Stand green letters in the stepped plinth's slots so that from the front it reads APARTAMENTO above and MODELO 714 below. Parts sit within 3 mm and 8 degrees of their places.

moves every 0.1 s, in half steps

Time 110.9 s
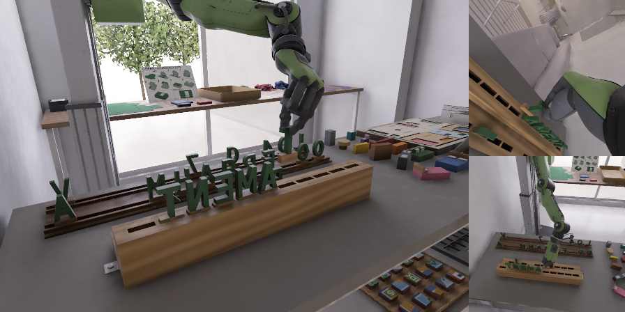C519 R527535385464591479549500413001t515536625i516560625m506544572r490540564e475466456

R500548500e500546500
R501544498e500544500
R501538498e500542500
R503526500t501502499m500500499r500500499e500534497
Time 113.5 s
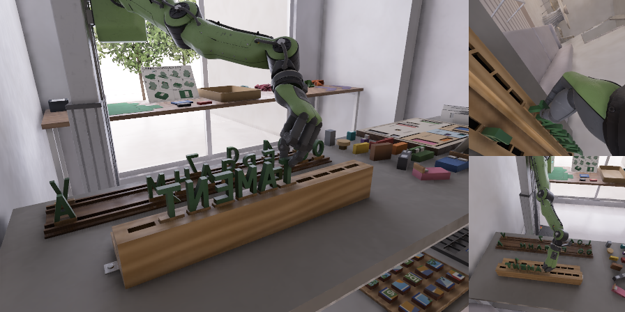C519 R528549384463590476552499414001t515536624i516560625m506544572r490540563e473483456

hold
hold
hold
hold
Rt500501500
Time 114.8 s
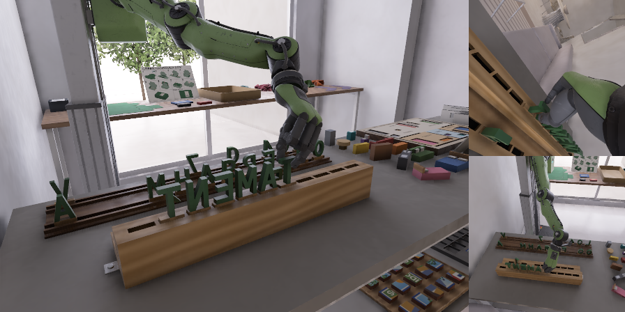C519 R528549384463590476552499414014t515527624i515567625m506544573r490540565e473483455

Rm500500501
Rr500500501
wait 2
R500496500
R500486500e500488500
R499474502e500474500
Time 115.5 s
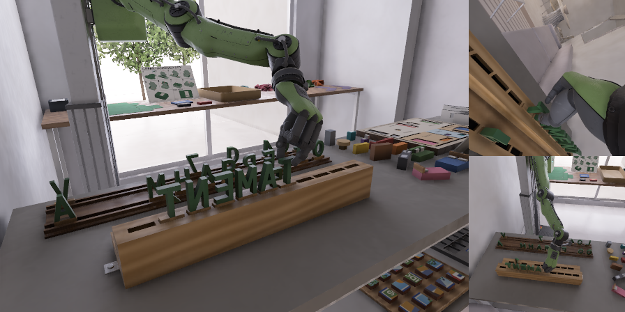C519 R528547384463590476552499414015t515526624i515568625m506544574r490540566e473482455

R499470502e500470500
R499480502e500482500
hold
hold
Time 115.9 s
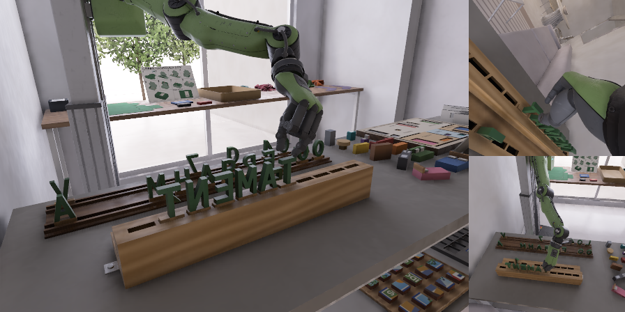C519 R528543384463590476552499414015t515526624i515568625m506544574r490540566e473477455

hold
hold
hold
R522494524499502492500
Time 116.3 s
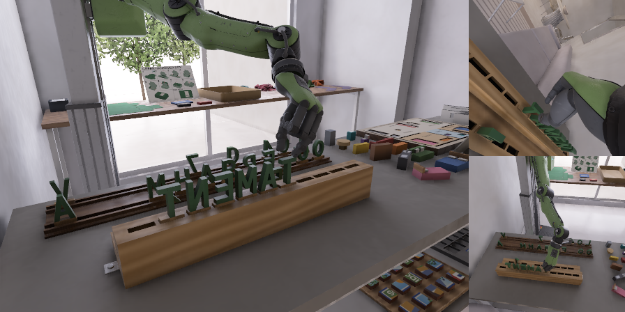C519 R528543385463590476551498414015t515526624i515568625m506544574r490540566e473477455

R545490550498502486500
R552498571500502483500
R548506580503502482500
R541512587505500484500
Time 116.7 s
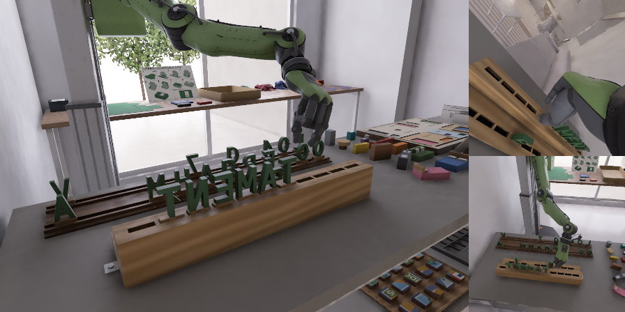C519 R539543401475594477550493414015t515526624i515568625m506544574r490540566e471483457

R535516590506500485500
R533518591507500483500
R528518590509500481500
R524518592509500481500
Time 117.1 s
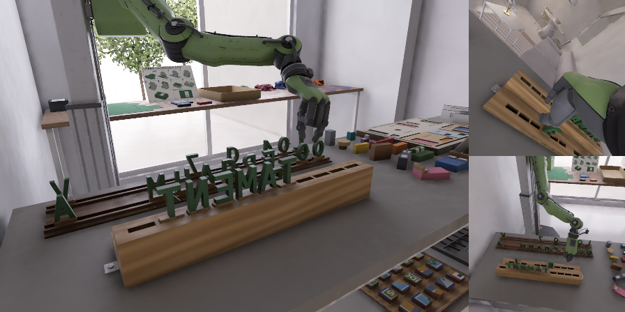C519 R546547421488598483549491413015t515526624i515568625m506544574r490540566e467491461

R522518593511498481500
R518518595514498481500
R516518596514500481500
R515518595517500480500
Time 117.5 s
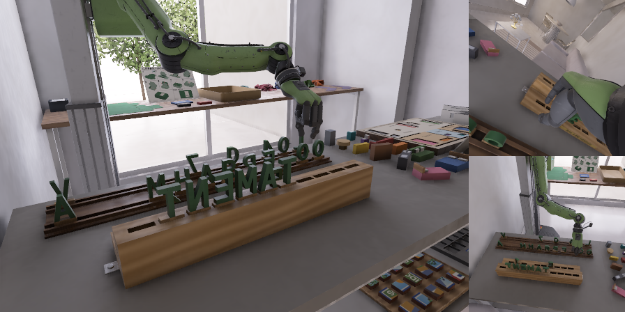C519 R550551442502600492548492413015t515526624i515568625m506544574r490540566e463498465

R512520593517500480500
R509524583517498483500
R505528568516498485500
R504534542511500491500
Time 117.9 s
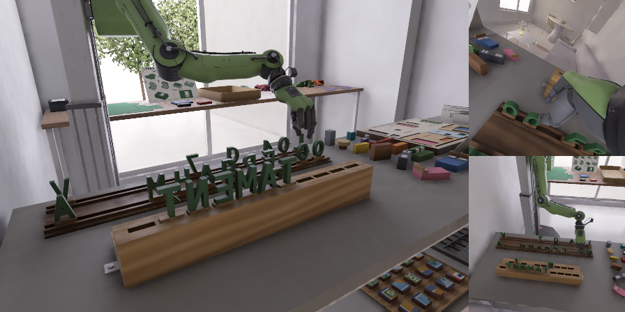C519 R552557458515599505548497412015t515526624i515568625m506544574r490540566e459504469

R501540518508498496500
R502536507506498499500
R500530503
R500516500
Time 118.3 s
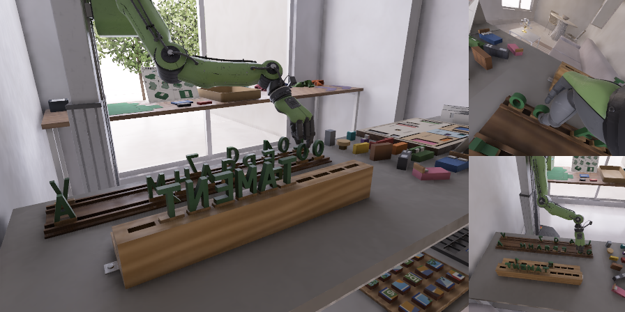C519 R552564460515599508549500413015t515526624i515568625m506544574r490540566e459506472

hold
R499500502500500500500
hold
R500500500t500505500i500496500
Ri500495500
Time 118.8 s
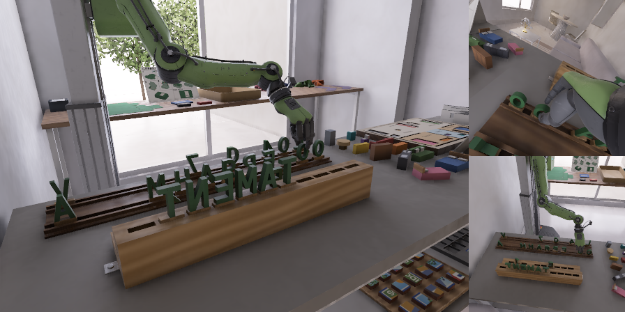C519 R552564460515598509549500413011t515529624i515566626m506544574r490540566e458506472

Rt500505500i501495500
Rt500504500i501494500
Rt500504500i501495500
Rt500505500i500495500
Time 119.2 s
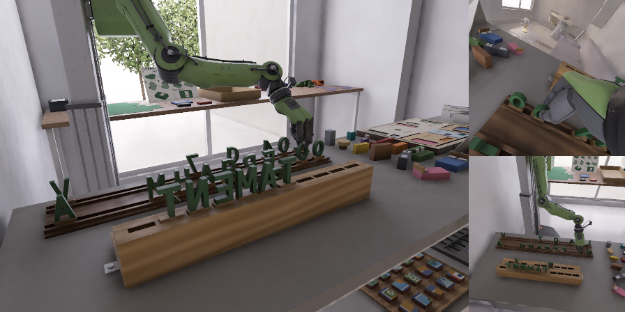C519 R552564460515598509549500413003t515534625i516559626m506544574r490540566e458506472

Rt500505500i500495500
Rt500502499i500497499
Rm500500499r500500499
Rm500500498r500500498
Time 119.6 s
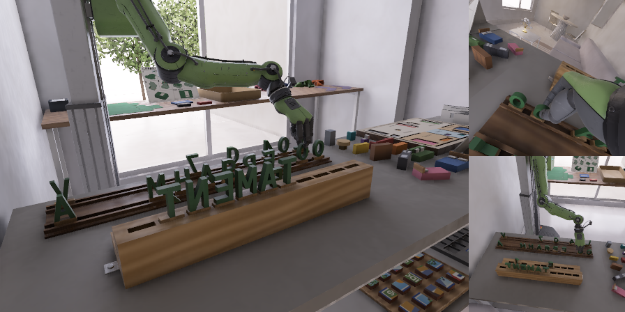C519 R552564460515598508549500413002t515534625i516558626m506544574r490540566e458506472

hold
hold
R499498502
R500488500e500488500
R500472500e500472500
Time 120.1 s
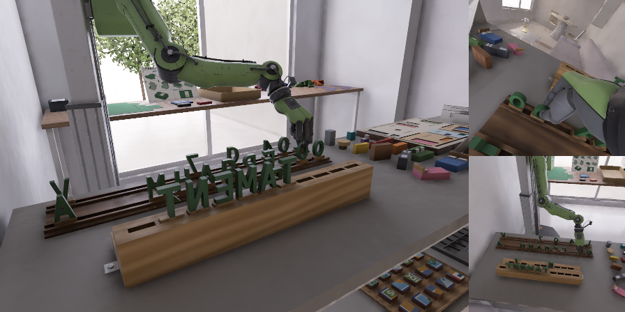C519 R552563460515599508549500413002t515534624i516558625m506544572r490540564e458505472

R500458500e500460500
R499454502e498458499
R500460500e500458500
R500476500e500472500
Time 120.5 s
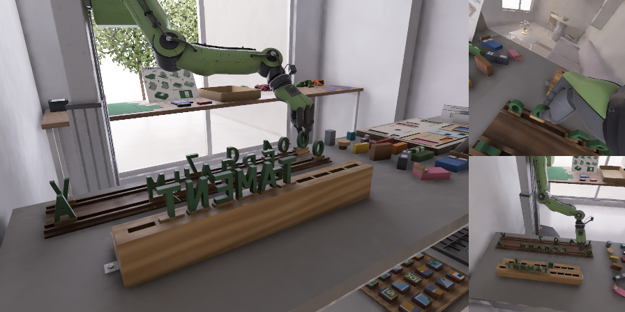C519 R552555460515598508549500413002t515534624i516558625m506544572r490540564e458496472

R500492500
hold
hold
hold
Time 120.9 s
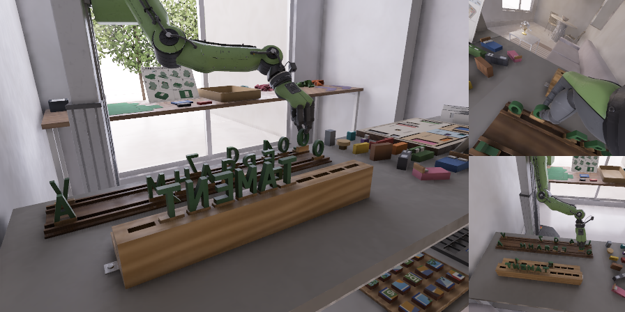C519 R552553460515599509549500413002t515534624i516558625m506544572r490540564e458495472

R484484471493504500500
R468468442488510499500
R457458427484514498500
R452454423482514497500
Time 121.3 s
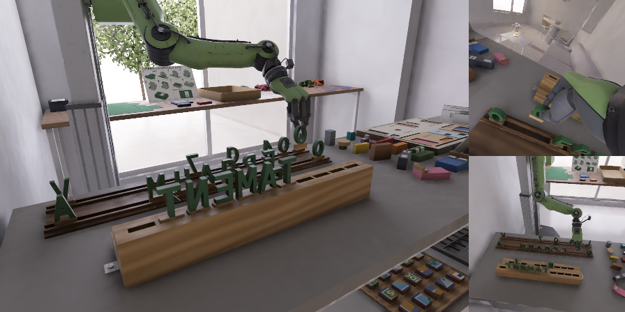C519 R546547449516599500543493410002t515534624i516558625m506544572r490540564e454492464

R451452422481514496500
R449452423480512493500
R448452425480512490500
R448452425479510487500
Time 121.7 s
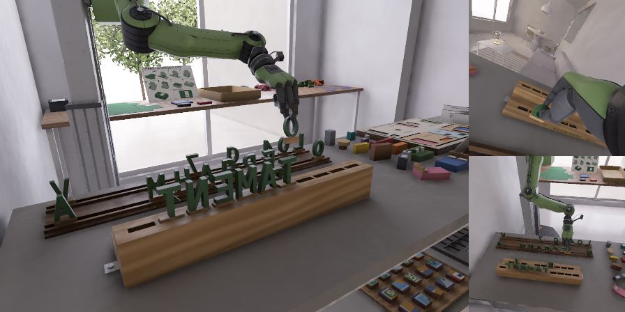C519 R536537432521596484534477409002t515534624i516558625m506544572r490540564e444483449

R450452426479508487500
R452456430481504486500
R458464435482500487500
R466470438484496491500
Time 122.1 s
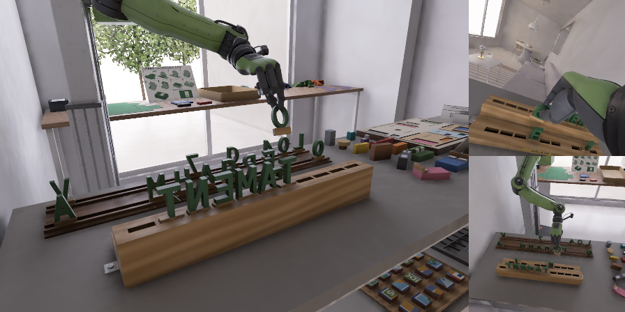C519 R527528417529591471528463411002t515534624i516558625m506544572r490540564e438465435

R474478437488494493500
R483486435492490494500
R491496431497488498500
R498504432502486501500
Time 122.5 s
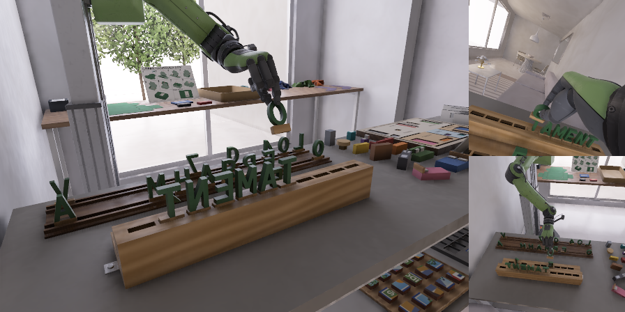C519 R522524401537587466533454417002t515534624i516558625m506544572r490540564e442445429

R502510437508486503500
R504510444511486505500
R501512451514488508500
R499510457517488507500
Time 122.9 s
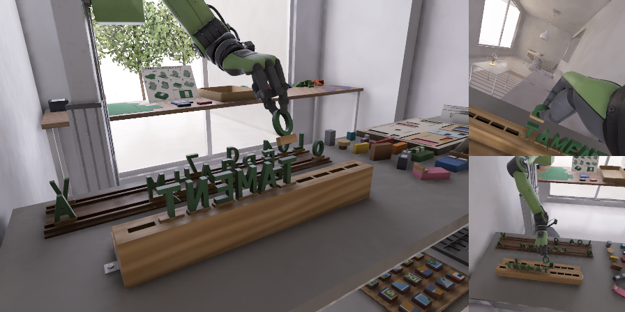C519 R523526389536590477543462418002t515534624i516558625m506544572r490540564e449437430

R496508462518490506500
R492504464520492507500
R491502469520492510500
R490500473520490510500
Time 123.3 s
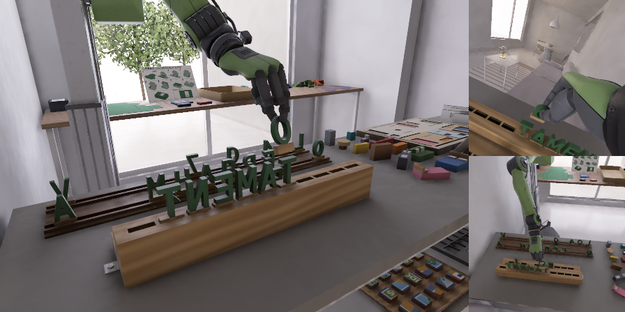C519 R522528382532595493551477417002t515534624i516558625m506544572r490540564e449436430

R483498475520492507500
R477494478520492507500
R470494480521492508500
R464492481521492508500
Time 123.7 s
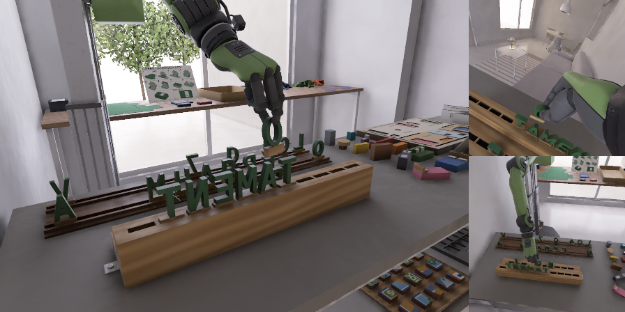C519 R517527377526596510557493418002t515534624i516558625m506544572r490540564e448437430

R459490482521490508500
R450488481520490507500
R434488474518492506500
R421488469515494506500
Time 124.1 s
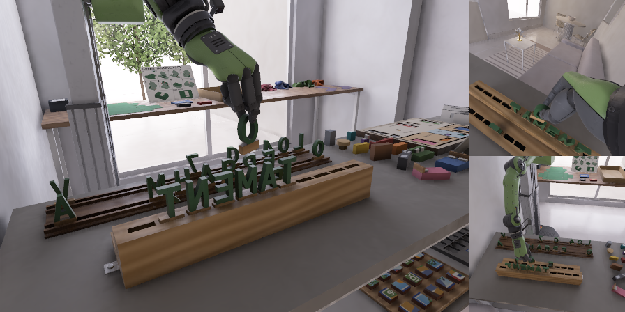C519 R506524373520595526562508422002t515534624i516558625m506544572r490540564e443439429

R411492462507496508500
R409498456500498507500
R412504451492504507500
R415508447485510507500
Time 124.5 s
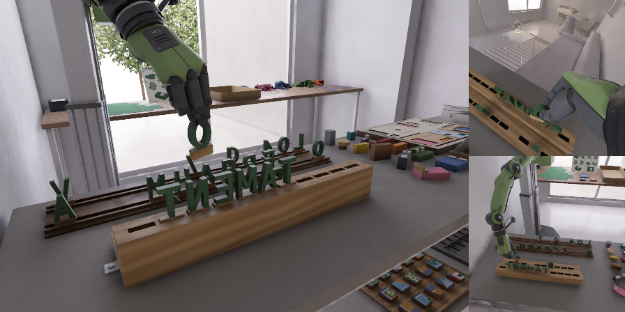C519 R486524363515595527562512423002t515534624i516558625m506544572r490540564e436444428

R422512448482514507500
R431516455482516504500
R447518464483514503500
R459516475487514501500
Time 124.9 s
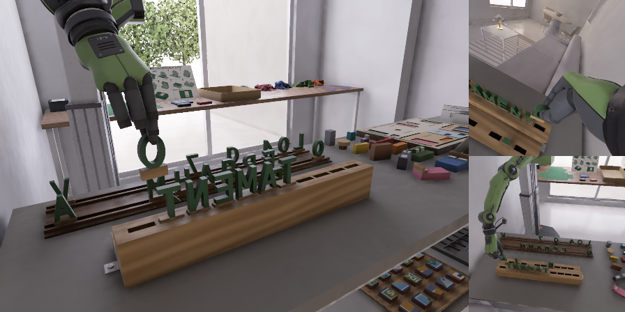C519 R471527352514598513553504415002t515534624i516558625m506544572r490540564e430447427

R469518482493512500500
R477516488494510498500
R488508493496506499500
hold
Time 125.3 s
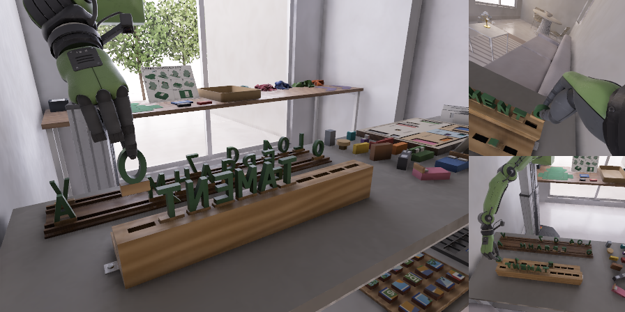C519 R466531349515599508547500412002t515534624i516558625m506544572r490540564e427449427

R500498503
hold
hold
R500502500
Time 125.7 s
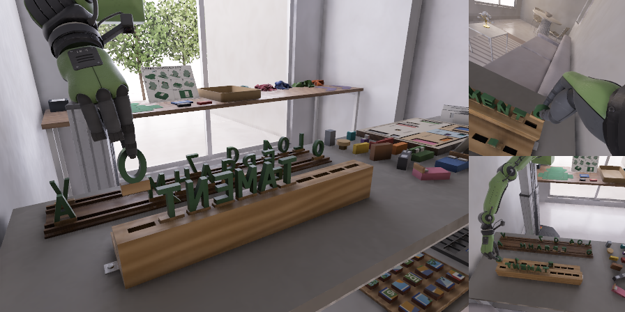C519 R466530349515599507547499412002t515534624i516558625m506544572r490540564e427449427

R500510500e500512500
R502526501e500528500
R502540501e500540500
R501548498e500546500
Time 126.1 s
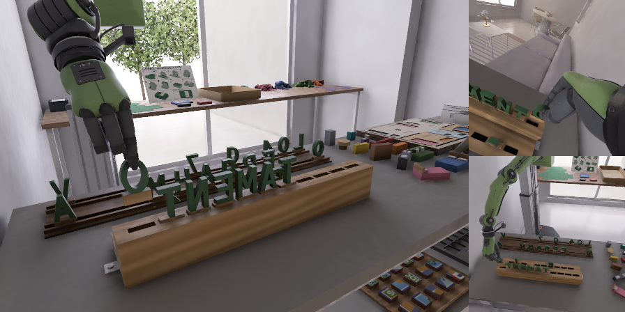C519 R466536350515599507547499412002t515534624i516558625m506544572r490540564e427454427

R501548498e499546502
R500540500e500542500
R500522500e503528500
R500506500
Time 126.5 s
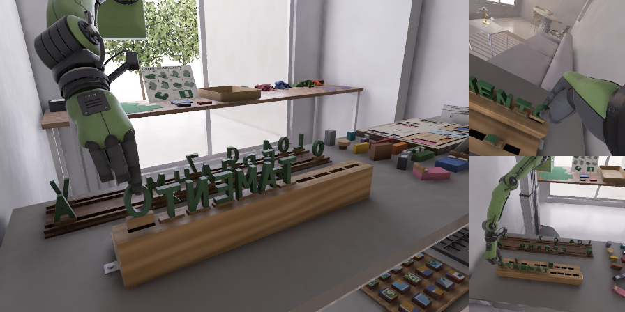C519 R466544349515599508547500412002t515534624i516558625m506544572r490540564e427463427

hold
hold
hold
hold
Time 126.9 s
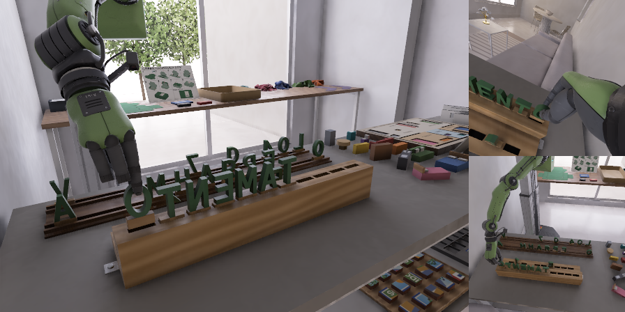C519 R466544349515599507547499412002t515534624i516558625m506544572r490540564e427463427

hold
hold
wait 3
R499500502502500501500
hold
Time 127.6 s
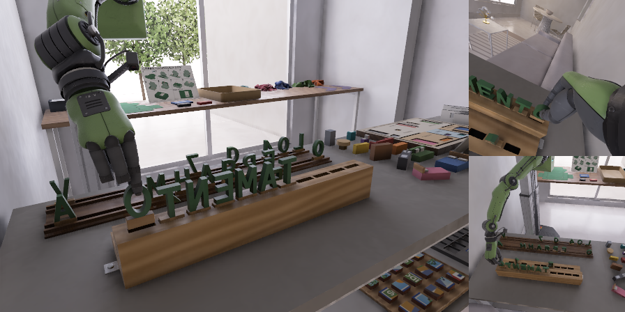C519 R466544349515599508547500412002t515534624i516558625m506544572r490540564e427462427

hold
hold
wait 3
R501496498
R502496497500502500500
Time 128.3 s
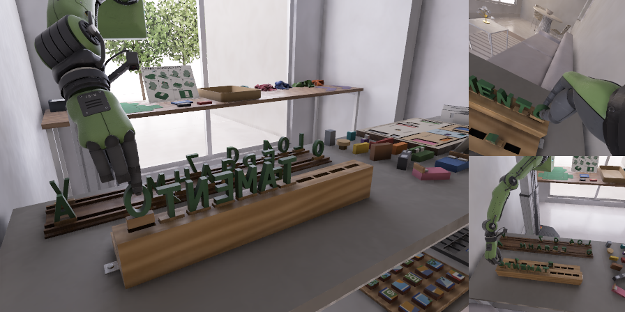C519 R466544349515599508547500412002t515534624i516558625m506544572r490540564e427462427

hold
R500498500
hold
hold
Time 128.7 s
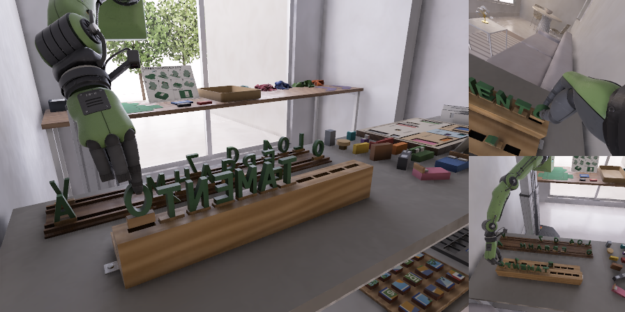C519 R466544349515599508546500411002t515534624i516558625m506544572r490540564e427462427

hold
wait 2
R500502503
R499504504499498502500
hold
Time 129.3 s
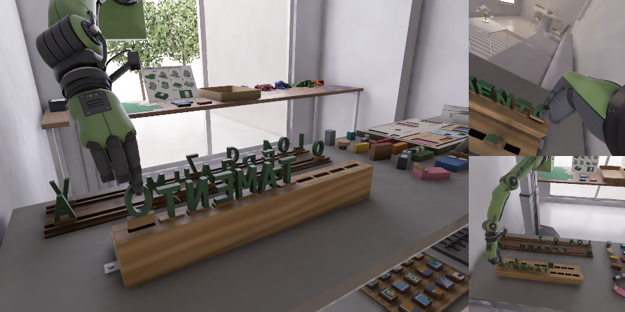C519 R466545349514599508547500412002t515534624i516558625m506544572r490540564e427462427

hold
hold
hold
hold
hold
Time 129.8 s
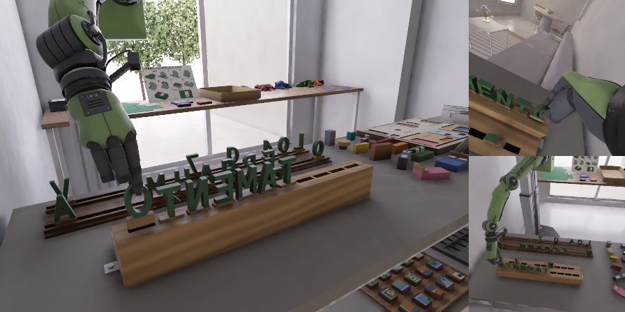C519 R466544349514599508547500412002t515534624i516558625m506544572r490540564e427462427

hold
R500502500
R500510500e500510500
R499516502e500516500
R500512500
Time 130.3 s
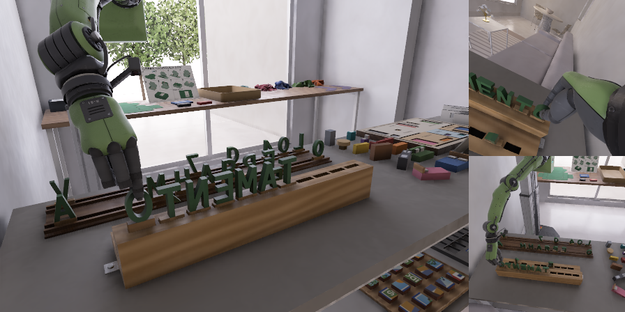C519 R466547350514599508547500412002t515534624i516558625m506544572r490540564e427464427

R500502500
hold
hold
hold
hold
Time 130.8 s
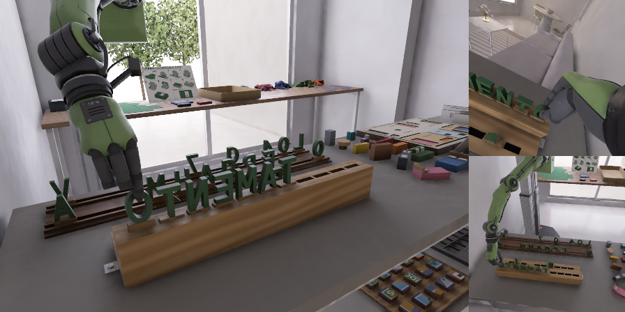C519 R466547349514599508547500412002t515534624i516558625m506544572r490540564e427465427

R500504500
R500510500e500510500
R500512500
R500506500
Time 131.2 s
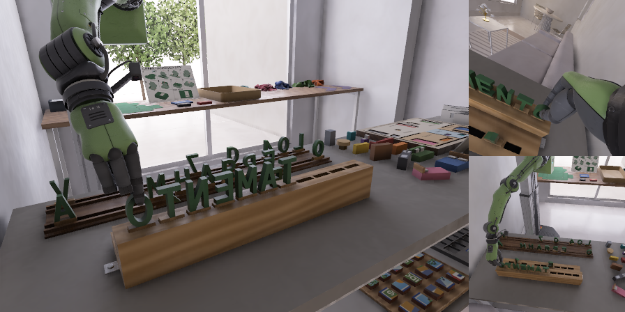C519 R466549349514599508547500412002t515534624i516558625m506544572r490540564e427466427

hold
hold
Rm500500499r500500499
Rt500501500i500499500
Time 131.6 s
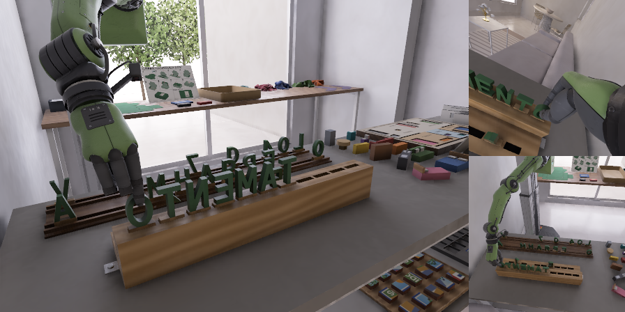C519 R466549349514599508547500412002t515534624i516558625m506544572r490540564e427467427

Rt500499500i500501500m500500501r500500501
Rt500498500i500502500m500500501r500500501
Rt500497500i500503500
Rt500496500i499504500
Rt500494500i499508500
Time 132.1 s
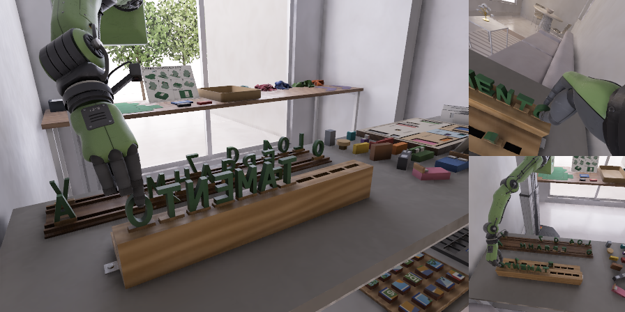C519 R466549349514599508547500412007t515530624i516561625m506544573r490540564e427467427

Rm500499501r500500501
hold
Rr500500501
Rm500500501r500500501
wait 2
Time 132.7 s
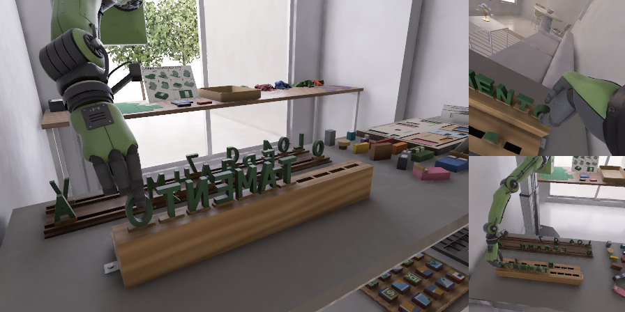C519 R466549349514599508547500412015t515526624i515568625m507543574r490540566e427467427

R500488500503500500500
R501472498507498500500
R503462502509490504500
R507460510510480507500
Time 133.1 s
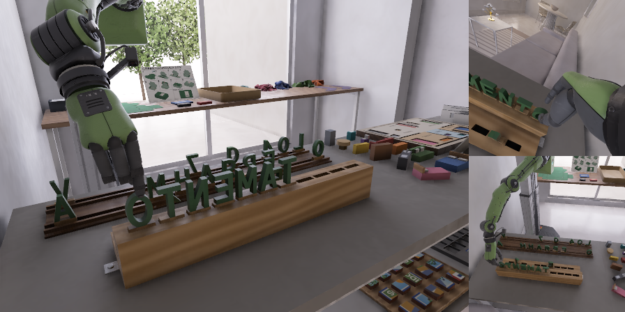C519 R466544350512598513550505413015t515526624i515568625m507544574r490540566e429465427

R511470518507474508500
R516484526504468508500
R518494530501464508500
R518498530500462510500
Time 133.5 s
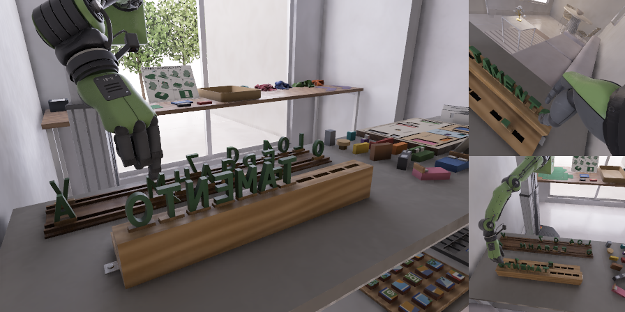C519 R469540355502598518568511427015t515526624i515568625m507544574r490540566e431464427

R515500531499464509500
R515502531500464507500
R516504532500462507500
R515504531498462506500
